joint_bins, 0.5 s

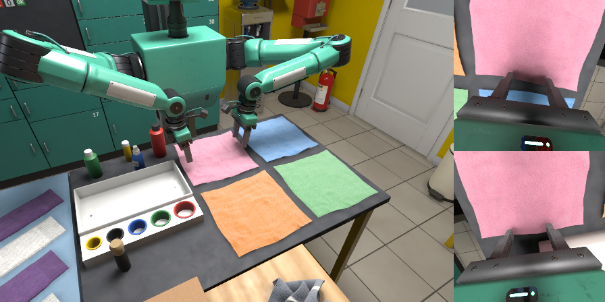R joints 125 34 -127 138 -82 52 6, 366 -113 53, 0 14 -99, 100 -5 0, 66. L joints 104 40 -105 136 -87 70 1, 377 100 52, 0 -14 -99, -100 5 0, 64. Torso joints 502. Base. Camera 1124 -344 667, -70 37 -61, 46 89 1

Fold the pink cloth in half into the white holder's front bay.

112 127 123 128 104 125 139 152 116 126 120 128 109 123 133 148 127 128 128 128
